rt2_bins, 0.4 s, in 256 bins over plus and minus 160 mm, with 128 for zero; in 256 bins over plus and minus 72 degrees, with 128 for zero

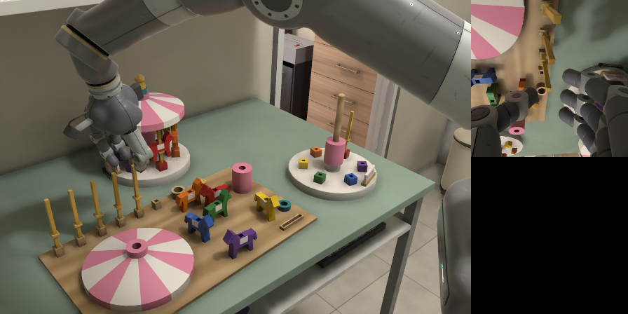R 752 -122 166, 0 -29 -96, 90 -42 13, 30, tips 0 -28 176, 30 25 178, 0 25 178, -30 25 178. Base. Camera 273 569 635, 29 -82 -50, -94 -34 1

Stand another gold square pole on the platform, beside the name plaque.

0 128 128 99 128 128 128 219 128 129 128 128 125 127 128 125 128 128 126 128 128 128 128
